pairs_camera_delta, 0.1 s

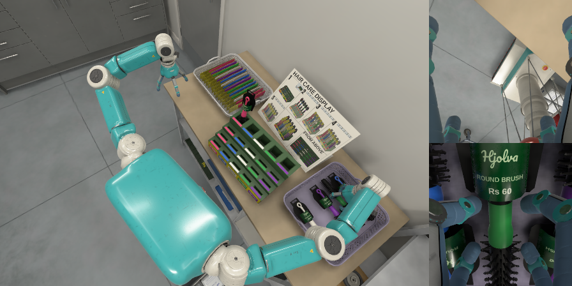R 582 260 959, -4 46 89, -97 -23 8, 57, tips 0 -32 123, 33 0 123, 0 39 123, -38 0 123. L -205 -287 1021, -3 47 88, 89 -39 23, 126, tips 0 73 123, 73 0 123, 0 -73 123, -73 0 123. Base. Camera 981, 4 -46 -89

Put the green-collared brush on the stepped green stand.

R: position x=+0 y=+0 z=+0 grip=-4 thumb thumb_x=+0 thumb_y=+5 thumb_z=+0 index index_x=-5 index_y=+0 index_z=+0 middle middle_x=+0 middle_y=+0 middle_z=+0 ring ring_x=-1 ring_y=+0 ring_z=+0 | L: position x=+0 y=+0 z=+0 | base forward=+0 left=+0 turn_left=+0.0
